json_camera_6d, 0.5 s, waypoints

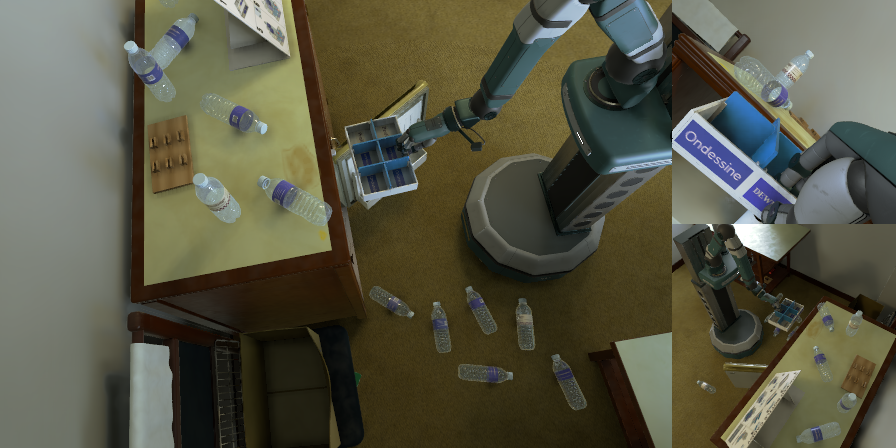R 193 -198 1190, -35 39 85, -92 1 -39, 0, tips 15 39 124, 22 52 125, 5 54 125. Base. Camera 2001, -12 -35 -93
{"arm": {"position": [0.193, -0.198, 1.190], "rotation": [0.160, 0.921, -0.357, -0.922, 0.010, -0.387], "gripper": 0.000, "thumb": [0.015, 0.039, 0.124], "index": [0.022, 0.052, 0.125], "middle": [0.005, 0.054, 0.125]}, "base": [0.000, 0.000, 0.000]}

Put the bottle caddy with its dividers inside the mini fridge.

{"arm": {"position": [0.202, -0.164, 1.201], "rotation": [0.214, 0.909, -0.359, -0.919, 0.063, -0.388], "gripper": 0.000, "thumb": [0.021, 0.068, 0.109], "index": [0.019, 0.032, 0.115], "middle": [0.005, 0.042, 0.119]}, "base": [0.000, 0.000, 0.000]}
